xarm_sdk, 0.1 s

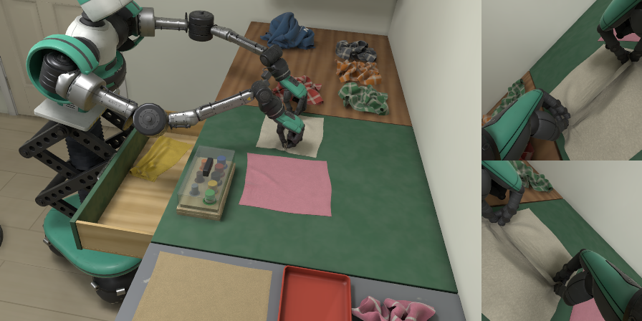R 744 -89 855, 0 1 -100, 98 21 0, 0, tips 14 34 124, 24 45 124, 7 46 124, -10 43 56, -22 42 51. L 743 103 855, 1 0 -100, -98 20 -1, 0, tips 17 -43 122, 25 -53 126, 6 -51 123, -10 -42 56, -22 -42 51. Base. Camera 752 -1242 1643, -11 79 -60, 98 17 5
right.set_servo_cartesian([744.5, -89.5, 854.7, 179.8, -0.4, 101.9])
right.set_gripper_position(0)
right.move_thumb(14.3, 33.7, 123.8)
right.move_index(23.7, 44.7, 123.8)
right.move_middle(6.7, 46.4, 123.6)
right.move_ring(-10.0, 43.0, 55.8)
right.move_little(-21.8, 41.6, 50.9)
left.set_servo_cartesian([742.5, 103.2, 855.2, -179.6, 0.1, -101.7])
left.set_gripper_position(0)
left.move_thumb(17.0, -43.3, 122.3)
left.move_index(25.5, -52.7, 125.7)
left.move_middle(6.0, -51.1, 123.0)
left.move_ring(-10.4, -42.5, 56.0)
left.move_little(-21.8, -41.6, 51.0)
base.move(0.0, 0.0, 0.0)

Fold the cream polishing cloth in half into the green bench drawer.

right.set_servo_cartesian([744.8, -90.5, 855.6, 179.8, -0.4, 101.9])
right.move_thumb(18.4, 62.5, 111.8)
right.move_index(18.7, 33.9, 118.3)
right.move_middle(4.4, 36.3, 117.4)
right.move_ring(-10.3, 42.7, 55.8)
right.move_little(-21.1, 40.7, 51.7)
left.set_servo_cartesian([742.2, 102.3, 856.6, -179.8, 0.2, -101.8])
left.move_thumb(18.4, -64.8, 112.0)
left.move_index(20.0, -37.2, 118.7)
left.move_middle(4.9, -44.1, 118.5)
left.move_ring(-10.6, -42.8, 55.8)
left.move_little(-21.1, -41.8, 50.7)
